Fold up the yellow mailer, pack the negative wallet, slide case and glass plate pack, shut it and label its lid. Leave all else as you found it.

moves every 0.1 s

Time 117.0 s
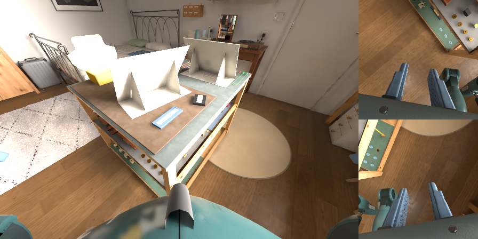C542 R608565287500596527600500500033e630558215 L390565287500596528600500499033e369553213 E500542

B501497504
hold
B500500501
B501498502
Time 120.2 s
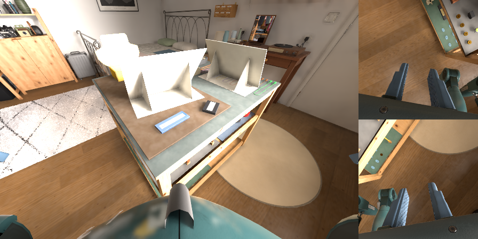C542 R608565287500596527600500500033e630558215 L390565287500596528600500499033e369553213 E500542

B502496505
B501497504
B501498503
B501498502
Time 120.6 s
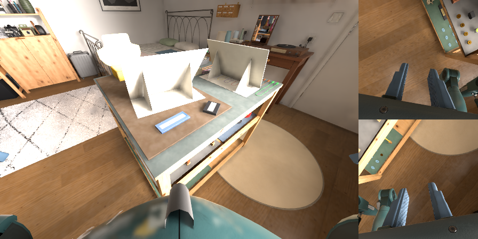C542 R608565287500596527600500500033e630558215 L390565287500596528600500499033e369553213 E500542

hold
hold
hold
hold
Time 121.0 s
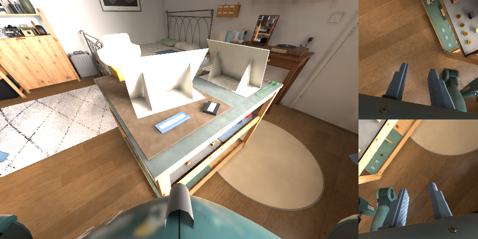C542 R608565287500596527600500500033e630558215 L390565287500596528600500499033e369553213 E500542

hold
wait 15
L516501511e495487508
L533502522
L542503527499502500500
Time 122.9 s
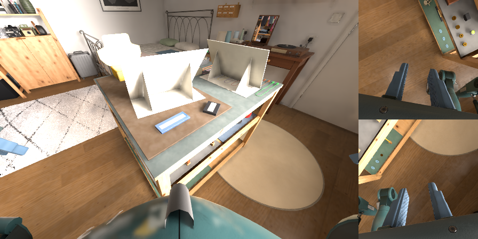C542 R608565287500596527600500500033e630558215 L399565293500596528600501499033e367548218 E500542

L545503529499504501540
L548503531498509501540
L551503533496514502540
L552503534495517502540
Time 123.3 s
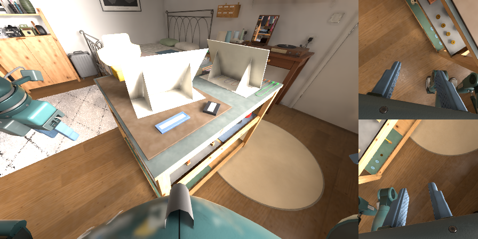C542 R608565287500596527600500500033e630558215 L421567307501597523599503483060e365536243 E500542

L554503535495518502534e520474570
L555503535495519502500e528476568
L556502537495519502500e536479566
L556503537494519502500
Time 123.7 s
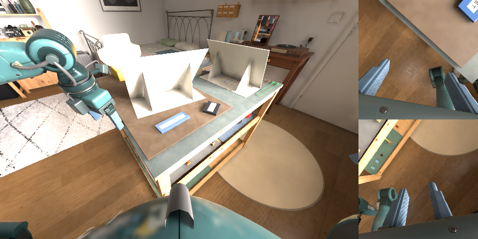C542 R608565287500596527600500500033e630558215 L445568323503599513590503456090e377525274 E500542

L556504536495519502500
L555503536495519502500
L554503536495518502500
L552503535495517502500
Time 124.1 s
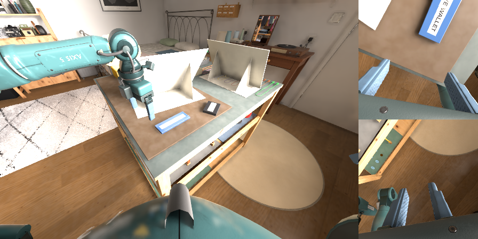C542 R608565287500596527600500500033e630558215 L469570338501600504574501433090e401522297 E500542

L550503534496516502500
L548503532498512501500
L544506529499507501500
L533516523
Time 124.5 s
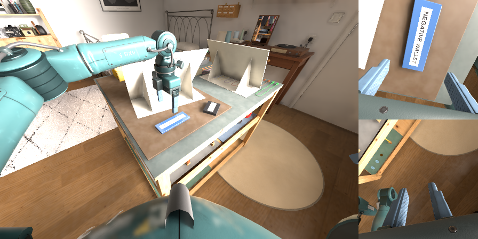C542 R608565287500596527600500500033e630558215 L489572351499600499563500423090e426524308 E500542

L521524516
L509517509
L502505504
hold
hold
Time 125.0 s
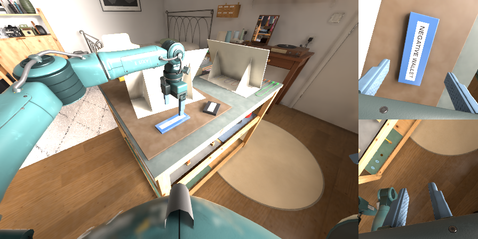C542 R608565287500596527600500500033e630558215 L493578354499600500563500423090e434527310 E500542

hold
hold
hold
L499500500
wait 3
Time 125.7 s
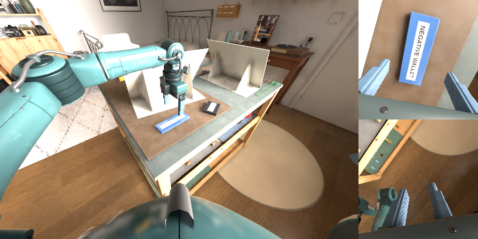C542 R608565287500596527600500500033e630558215 L493578354500600500563500423090e433527310 E500542

L499515501500500500497
L499529502
L498535502
L499533502
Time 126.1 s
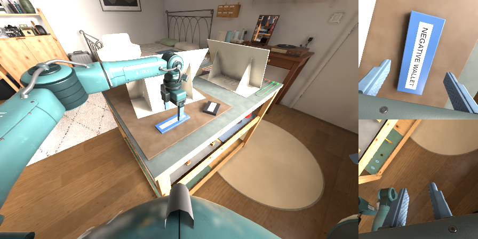C542 R608565287500596527600500500033e630558215 L493588355499600500563500423087e433532310 E500542

L499528501
L500522501500500500485e500508500
L500515500e500505500
L500509500e501501500
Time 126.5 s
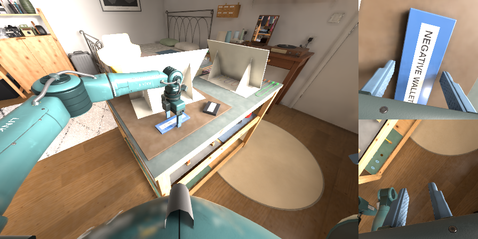C542 R608565287500596527600500500033e630558215 L492599355499600500564500423072e433537311 E500542

L500504500e500501500
hold
hold
L500500500500500500481
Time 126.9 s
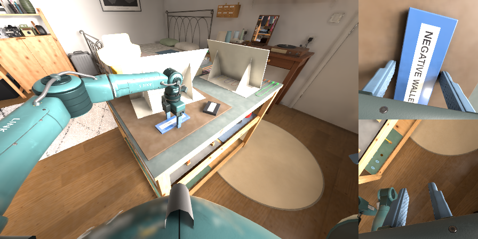C542 R608565287500596527600500500033e630558215 L493599355500600500564500423072e433537311 E500542

hold
hold
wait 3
L500500500500500500492
L500498500
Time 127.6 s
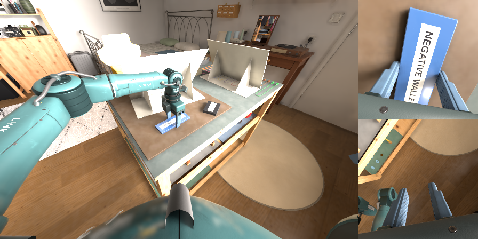C542 R608565287500596527600500500033e630558215 L493599355500600500563500423059e433537311 E500542

L500495500
L500486500
L500480500
L500486500
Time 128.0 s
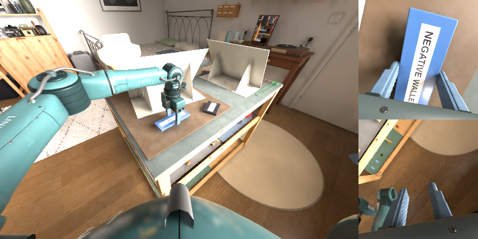C542 R608565287500596527600500500033e630558215 L493594355500600500563500423059e433534310 E500542

L500496500
hold
hold
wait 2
R495502519e506483509 L499480499
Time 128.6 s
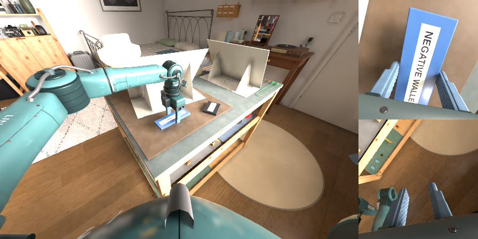C542 R608565287500596527600500500033e630558215 L493593355500600500563500423059e433534310 E500542

R489504539 L494461497
R485505548500501500500 L480462488501498499500
R483505552500502500540 L465473477501496499500
R482505556500505500540 L454482470502491499500
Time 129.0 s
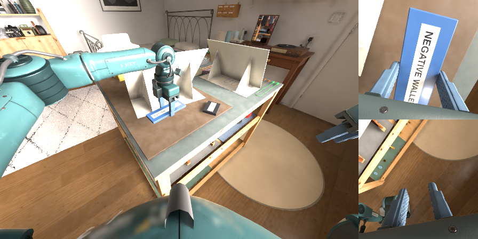C542 R602567306500596526600500499037e634543230 L484578350500600502566501425059e422526307 E500542

R482506559500508500540 L449489466504486498500
R481506562500509500540 L445493464504483497500
R478506563499510500540e484469562 L443493463504482497500
R473505561499510500538e477471562 L442493462504481498500
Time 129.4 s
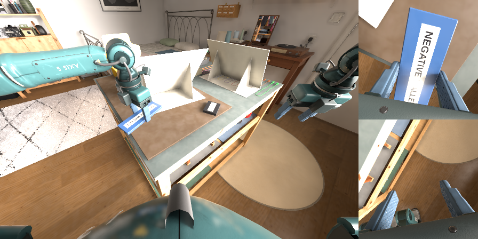C542 R593570332503597524599500486073e631529255 L461574334503600509582503442059e394525292 E500542

R466503558500510500500e470475560 L442492461505481498500
R457502553500510500500 L441492460505481498500
R450500549500511501500 L440493460505481498500
R447500545500511501500 L441492461505481497500
